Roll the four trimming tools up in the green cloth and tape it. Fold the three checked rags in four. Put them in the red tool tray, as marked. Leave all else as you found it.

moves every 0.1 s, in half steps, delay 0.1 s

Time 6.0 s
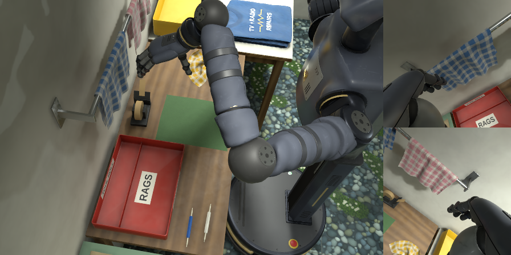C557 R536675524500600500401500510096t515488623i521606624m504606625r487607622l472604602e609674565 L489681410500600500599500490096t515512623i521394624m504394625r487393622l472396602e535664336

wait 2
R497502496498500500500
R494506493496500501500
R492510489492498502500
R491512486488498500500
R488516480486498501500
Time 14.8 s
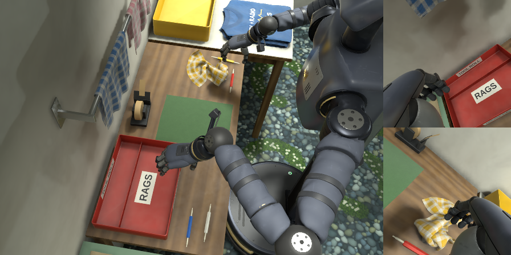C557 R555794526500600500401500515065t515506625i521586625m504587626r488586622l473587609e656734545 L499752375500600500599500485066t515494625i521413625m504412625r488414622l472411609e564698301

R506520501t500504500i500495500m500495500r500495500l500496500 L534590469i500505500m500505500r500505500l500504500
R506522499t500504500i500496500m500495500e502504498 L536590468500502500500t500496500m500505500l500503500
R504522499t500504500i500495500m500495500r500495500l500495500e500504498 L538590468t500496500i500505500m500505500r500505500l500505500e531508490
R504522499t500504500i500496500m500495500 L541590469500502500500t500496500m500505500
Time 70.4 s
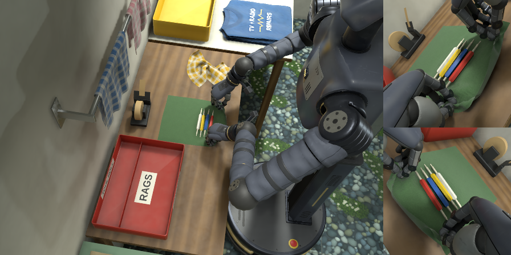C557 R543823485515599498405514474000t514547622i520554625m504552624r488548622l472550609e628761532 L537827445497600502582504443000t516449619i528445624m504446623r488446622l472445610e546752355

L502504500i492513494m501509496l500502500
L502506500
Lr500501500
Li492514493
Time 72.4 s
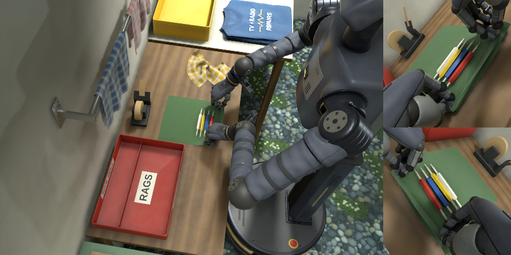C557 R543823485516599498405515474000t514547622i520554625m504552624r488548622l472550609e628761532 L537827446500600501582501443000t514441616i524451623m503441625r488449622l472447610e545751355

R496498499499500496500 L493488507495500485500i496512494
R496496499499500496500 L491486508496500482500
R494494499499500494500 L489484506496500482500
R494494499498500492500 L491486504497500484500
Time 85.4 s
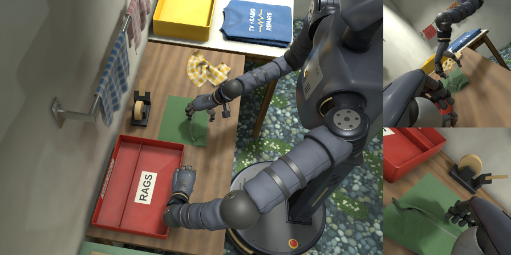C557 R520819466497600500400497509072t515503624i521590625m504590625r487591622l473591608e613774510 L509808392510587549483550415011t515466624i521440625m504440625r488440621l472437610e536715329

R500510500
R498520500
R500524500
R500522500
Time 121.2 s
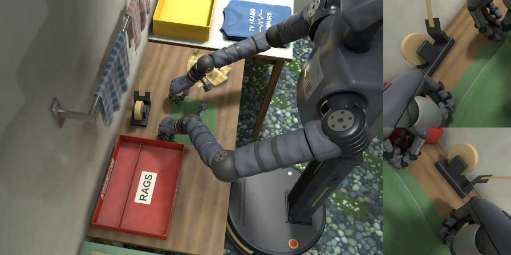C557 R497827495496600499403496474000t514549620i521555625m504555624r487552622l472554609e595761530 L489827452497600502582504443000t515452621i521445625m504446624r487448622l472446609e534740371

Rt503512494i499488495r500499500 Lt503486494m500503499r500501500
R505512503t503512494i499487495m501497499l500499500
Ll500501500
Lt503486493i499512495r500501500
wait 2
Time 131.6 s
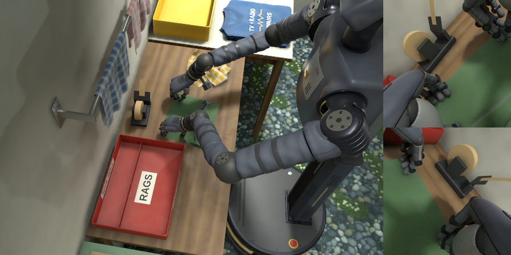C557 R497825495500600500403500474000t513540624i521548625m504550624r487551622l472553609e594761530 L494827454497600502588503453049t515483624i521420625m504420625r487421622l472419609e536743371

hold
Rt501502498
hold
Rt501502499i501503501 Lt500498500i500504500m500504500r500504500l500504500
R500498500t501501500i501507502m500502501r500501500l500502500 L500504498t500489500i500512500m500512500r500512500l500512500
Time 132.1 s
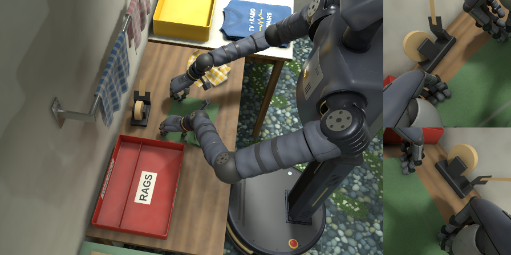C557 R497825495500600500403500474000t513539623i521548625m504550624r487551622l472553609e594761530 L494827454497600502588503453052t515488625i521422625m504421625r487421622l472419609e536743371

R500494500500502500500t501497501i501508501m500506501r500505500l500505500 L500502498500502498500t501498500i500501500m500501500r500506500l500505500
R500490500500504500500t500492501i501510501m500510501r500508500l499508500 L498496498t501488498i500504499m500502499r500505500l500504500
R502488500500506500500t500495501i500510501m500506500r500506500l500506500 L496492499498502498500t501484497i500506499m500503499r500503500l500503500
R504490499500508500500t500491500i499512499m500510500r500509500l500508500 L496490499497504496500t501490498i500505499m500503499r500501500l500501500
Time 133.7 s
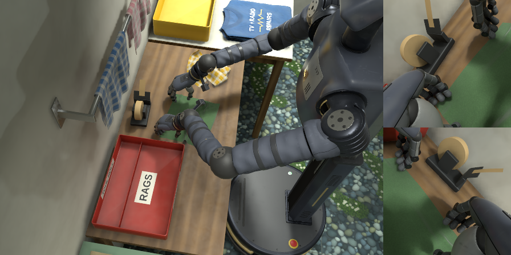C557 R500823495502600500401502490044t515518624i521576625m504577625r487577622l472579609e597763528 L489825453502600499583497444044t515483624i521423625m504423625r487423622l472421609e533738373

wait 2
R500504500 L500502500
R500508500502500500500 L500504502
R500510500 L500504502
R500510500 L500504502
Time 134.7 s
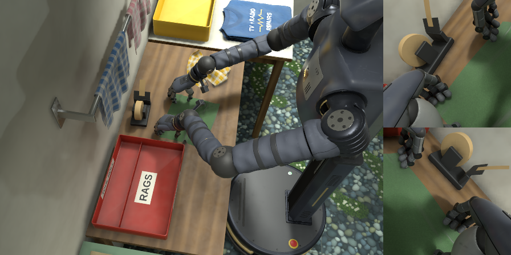C557 R500826496503600500401503489044t515518624i521576625m504577625r487577622l472579609e596764527 L489826454502600499583497444044t515483624i521423625m504423625r487423622l472421609e533739374

R502500500
hold
hold
hold
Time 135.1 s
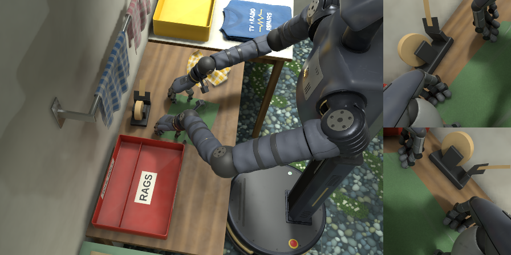C557 R500826495503600500401503489044t515518624i521576625m504577625r487577622l472579609e596764527 L489826454502600499583497444044t515483624i521423625m504423625r487423622l472421609e533739374

R500502500 L500502500
R500506500 L500504500
R500508500 L502506500
R502510500 L502508500
R502512500m501500500 L500510500500500498500
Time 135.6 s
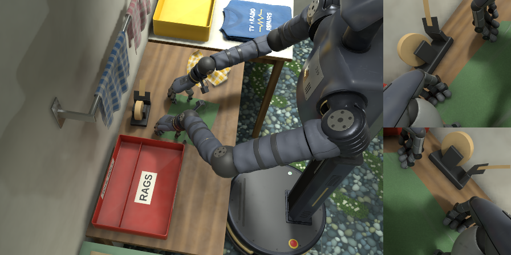C557 R500827495503600500401503489043t515518624i521575625m504576625r487577622l472579609e596764527 L489827454502600499583498444044t515483624i521423625m504423625r487423622l472421609e533739374

hold
Rt500503500i500499500r500494500l500494500 L502510500t500497500i500501500m500501500r500506500l500506500
Rt501509499i500497500m500498500 Lt501491499i500504500m500502500
R504512501t501515498i500494500m500497500 L504510497t500497500i500501500m500501500
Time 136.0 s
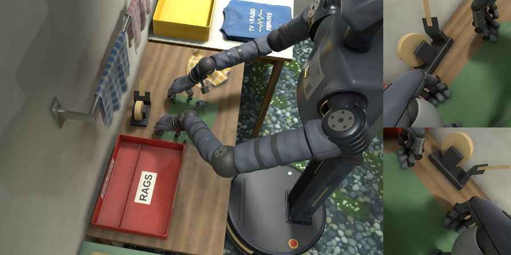C557 R499827495502600500401502489039t515521624i521574625m504575625r487572622l472574610e596764526 L489827454502600499583498444040t515479624i521424625m504424625r487427622l472426609e533740374

R506512501t502521495i500489498m500494499r500498500l501498500 Lt501491499i500506500m500503500r500502500l501502500
Rt501514497r500497500l501497500 L505510495t501483496i500511498m500506499r500502500l500502500
R509512502t499489502i500502501m500500501r500502500l500502500 Lt501479494i500514498m500507499r500502500l500502500
Rt498484504i500505502m500501502r500502500l500502500 L503510495i500511498m500506499r500504500l500504500
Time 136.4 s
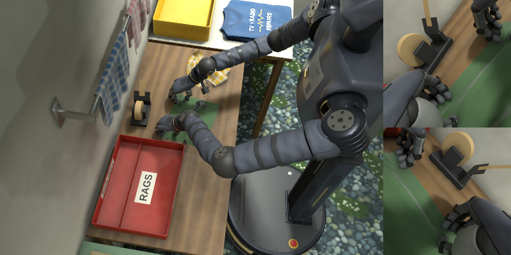C557 R500827495502600500401502489018t516536621i521566624m504570624r487570622l473572610e597764526 L489827454502600500583498444016t516462621i521433624m504430624r487430622l472428609e534740374

Ri500507502 L503510493t500497500i500505500r500505500l500505500
R505512503m499501502 Lt499505503i500501501m500502501r500505500l500505500
Ri500506501 L501512494t499508504i500499501r500504500l500504500
Lt499507503r500503500l500503500
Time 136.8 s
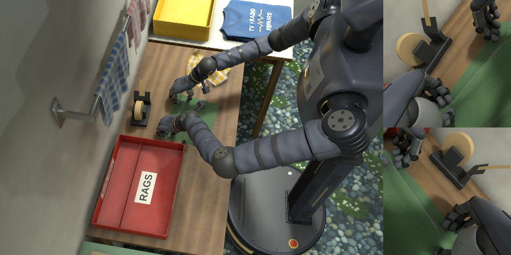C557 R500827495502600500401502489033t515522624i521570625m504571625r487572622l473574610e597764527 L490827454502600500583498444010t516461621i521437624m504434624r487435622l472433609e534740374

Lm500501501r500503500l500503500
Rt501504499i501500500m500499500r500494500l500494500 Lt500504501i500499501m500500501r500501500l500501500
Rt501509499i500497500m500498500 Lt500506501i500497501m500498501r500497500l500497500
R505512503t501514497i500494499m500496499 Lt500509501i500494501m500495501r500492500l500492500
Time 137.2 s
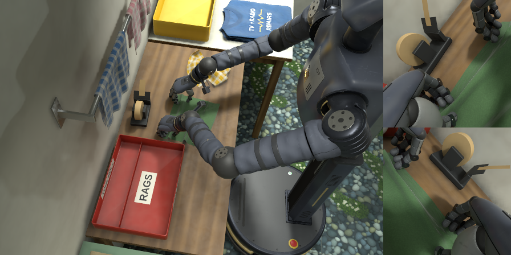C557 R500827495501600500401501489032t515524624i521571625m504571625r487569622l472571610e597764527 L490827454502600500583498444016t515467623i521437624m504435624r487438622l472436609e534740374

Rt501514497i500492499m500496499 L501512494t500509501i500493501r500492500l500492500
Rt500493501i500501500m500500501r500504500l500504500 Lt500509501i500492502m500494502
R503512504i500503501m500502501 Lt500507501i500492502
Ri500504501 Lt500505500m500495501
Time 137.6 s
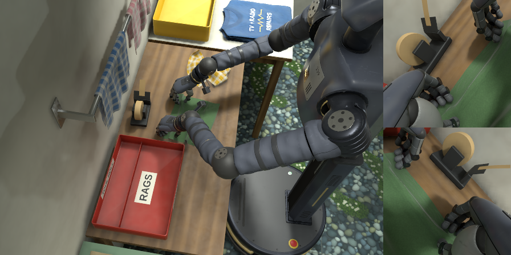C557 R501827495502600500401502489022t516531623i521567624m504568625r487568622l472570610e597764527 L490827454502600500583498444028t515476624i521434625m504432624r487430622l472428610e534740374

Ri500504501m500502501 Li500492501m500495501
R501514504t500500501i500502501m500500501r500499500l500499500 Lt500498500i500493501m500497501r500501500l501501500
Rt500501500r500499500l500499500 Lt500497500i500496501r500504500l501504500
R503514504m500501501r500497500l500497500 L499512494t501489498i500504500m500501500r500506500l500506500
Rt500507499i500499500m500499500r500494500l500494500 Lt501481495i500509498m500504499
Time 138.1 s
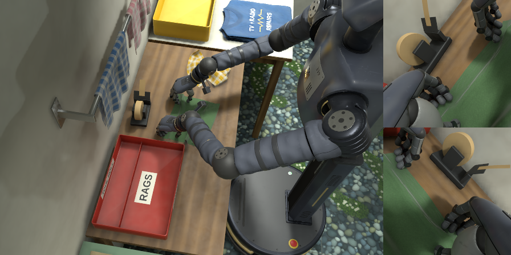C557 R501827495502600500401502489028t515525624i521567625m504569625r487569622l472571610e597764527 L490827454502600500583498444031t515476624i521432625m504430625r487432622l473430610e534740373

Rt500511497i500496499m500497499 L499514494t502477493i499512497m500506498
R505512503t501516496i499493498m500496499 Lt501484495i499511497m500506499r500502500l500502500
Rt502520493i499489497m500494498 L501512494i499508499m500504500r500503500l500503500
R507512505t501514495r500499500l500499500 L502512491t500500501i500505500r500504500l500504500
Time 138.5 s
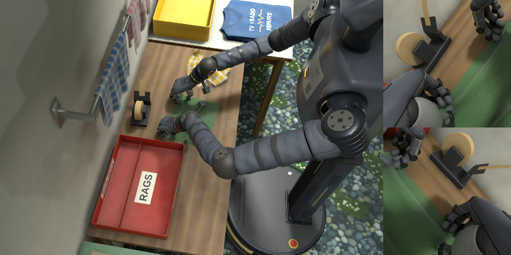C557 R500827495502600500401502489016t516535622i521566624m504566624r487564622l472566610e597764527 L490828454502600500583498444002t517455618i521440623m504436623r487436622l472434610e534740374

Rt501509497i500492498m500496499r500498500l500498500 Lt500501502i500504500m500501501r500504500l500504500
R505510505t500502500i500496499m500498500r500497500l500497500 Lt499504502i500502500r500503500
Rt499498502i500497500m500499501 L502512491t499505502r500503500l501503500
R505512505t499495503i500498501r500498500l500498500 Lt499506502i500500501m500500501
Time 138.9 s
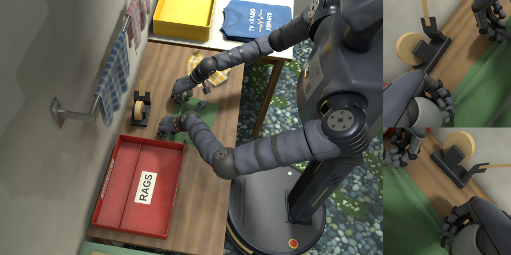C557 R501827495502600500401502489000t517546619i521560623m504562623r487562622l472564610e598764527 L490827454502600500583498444002t516457621i521442624m504438624r487440622l472438610e534740373

Rt499494502i500499501m500500501 L500514492t499505502l500501500
R507514505t499492502i500502501m500501501r500501500l500501500 L500514492t500506502i500498501m500499501r500498500l500497500
R507514505t499490503i500503501m500501501r500503500l500503500 L502514491t500506502i500496501r500495500l500495500
R507514505t499491503m500501501r500503500 L502514489t500506501i500495501r500495500l500495500
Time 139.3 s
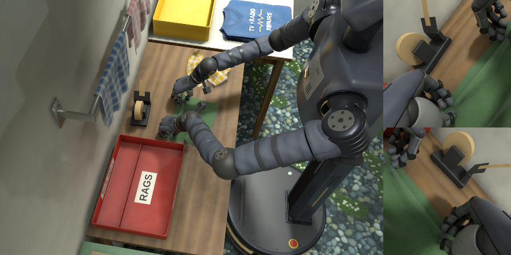C557 R501827495502600500401502489006t516540621i521560624m504562624r487560622l472562610e598764527 L491827454502600500583498444008t515463623i521442624m504439624r487442622l472440610e534740373

R507514505t500498501m500501501r500498500l500498500 L502514491t500503501i500497501m500500501r500498500l500498500
Rt501510498i499497500m500499500 L500512492
R507514503t502518494i499493498m500496499 L500514492t500497500m500499501r500504500l500505500
Rt502517494i499491498r500498500l501498500 Lt500491498i500503500m500501500r500504500
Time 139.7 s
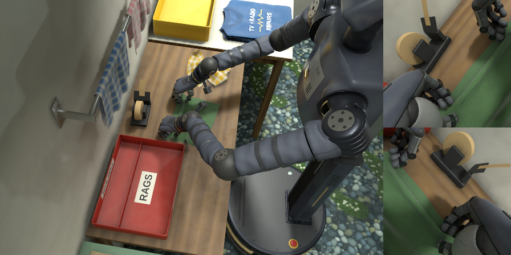C557 R502827495502600500401502489011t515536623i521561624m504563624r487560622l472562610e598764527 L491827453502600500583498444014t515468624i521439625m504438625r487438622l472435610e534740372

Rt501512495i500491497m500496499r500498500l500498500 L500512492t501484495i499507498m500503499r500504500
R505514505t501508497i500493498r500498500 Lt502483494i499508498m500504499l500502500
R507514505t501510496i499491497m500497499r500498500l500498500 L502512491t502485494i499510497m500505499r500502500
L502512491m500503499l500502500
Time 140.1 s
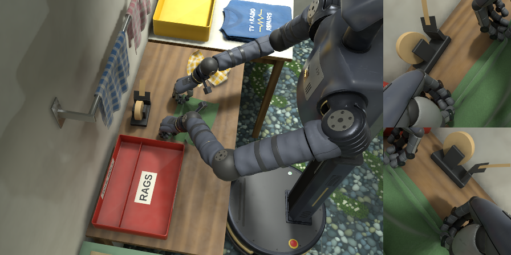C557 R502827495502600500401502489000t516546620i521559624m504558623r487558622l472560610e598764527 L491827453502600500583498444000t516455621i521442624m504441624r487442622l472440610e534740372

R507514505t501511495i499489497m500497499 Lt501488495i500510497m500503499r500502500
R507514507r500499500l500499500 Ll500502500
R509516506 L502514491t502488495i499511496m500502499r500502500
Rt501511495i499488496m500497500r500499500l500499500 Li499512496m500502500l500502500
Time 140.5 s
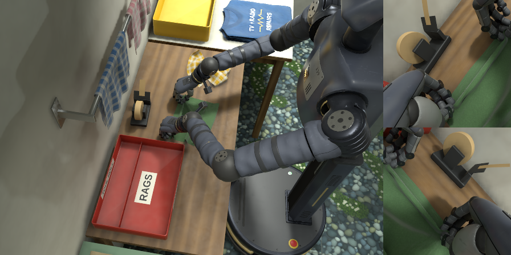C557 R502827495502600500401501489000t516547620i521560625m504557623r487556622l472558610e599764527 L491827453502600500583498444000t516452620i522442625m504444623r487445622l472443610e534740372

R509516506r500499500 Lm500503499
R509514506r500499500l500499500 L502514491t502489495r500501500
Rt502512495i499487496r500499500 L504514491i498512496m500503499
R507516507m500497499r500499500l500499500
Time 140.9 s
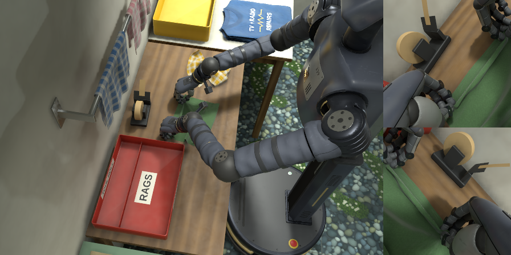C557 R503827495502600500401501489000t516548620i521560625m504556624r487555622l472557610e599764528 L492827452502600500583498444000t516452620i522442625m504444623r487446622l472444610e534741372

Rr500499500 L502512491l500501500
R507514507i499486495r500499500l500499500 Lt502488495m500503499r500501500
Rm501496498r500499500 L500514490i499513495
Lt502488494m500504499
Lt502488494r500501500l500501500
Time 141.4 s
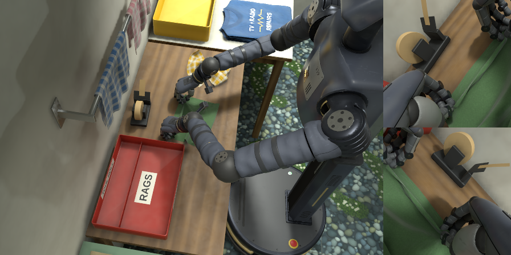C557 R503827495502600499401501489000t516548621i521560625m504556624r487554622l472556610e600764528 L492827453502600500583498444000t516451621i521443625m504444624r487447622l472445610e534741371

hold
hold
Lt502487494
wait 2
R507514505504502497500 L500512492496498501500i499513495m501504498
R507512503 L503510493
R507506503504500499500 L505504493496498503500
R508500500503500504500 L507498493497500507500
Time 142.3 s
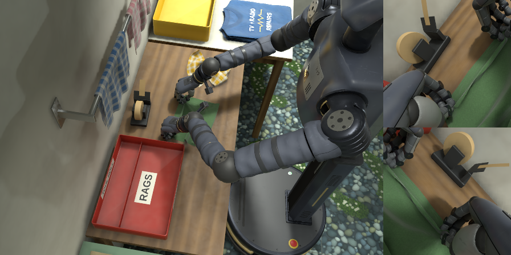C557 R503827495501600500401501489000t516548621i521560625m504556624r487553622l472556610e600764527 L493827453501600500583499444000t516451621i521443625m504445624r487448622l472446610e534741371

R510492500503502505500 L507490494500500508500
R512484498504500507500 L510482498502500508500r500501500
R512478498504500507500 L512478498502500508500
R514478497502500508500 L512478498502500508500
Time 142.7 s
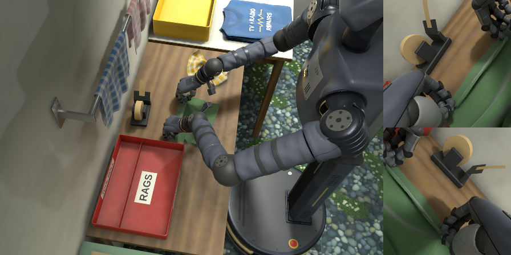C557 R505825495497600502401498489000t516548621i521560625m504556624r487553622l472556610e603765528 L494825452496600500583503444000t516451621i521443625m504445624r487448622l472446610e535742368

R512480498502500508500 L512480498502500508500
R511482496502500508500 L514480497501500506500
R513480495501500506500 L514480497501500506500
R516480497503500505500 L514480497502500508500
